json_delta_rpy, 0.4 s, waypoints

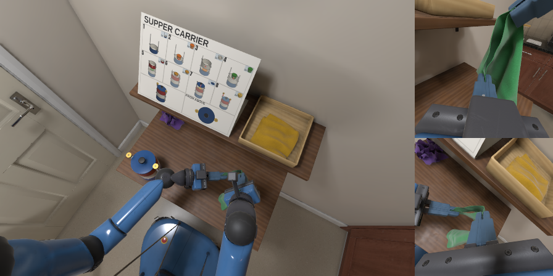R 484 -99 357, 69 14 -71, 61 -64 47, 2. L 487 -34 244, 53 -82 -20, -84 -54 -2, 2. Base. Camera 293 -51 1037, 36 17 -92, 47 -88 2

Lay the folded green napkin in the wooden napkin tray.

{"right": {"position": {"x": 1.1, "y": -7.7, "z": 2.1}, "rotation": {"roll": 1.2, "pitch": -2.2, "yaw": 7.5}, "grip": 0.03}, "left": {"position": {"x": -1.1, "y": 2.9, "z": 13.7}, "rotation": {"roll": 7.4, "pitch": -0.4, "yaw": 0.0}, "grip": 0.03}, "base": {"forward": 0.1, "left": 0.0, "turn_left": 0.0}}
